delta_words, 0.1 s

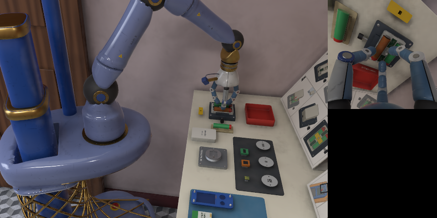R 236 626 1015, 0 100 5, 15 -5 99, 30, tips 0 -23 147, 20 11 147, -20 12 147. Base. Camera 681, 1 54 84, 100 -2 0

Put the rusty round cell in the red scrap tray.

R down 2 tipaway 0 open 1t500500500i500500500m500500500 B500500500
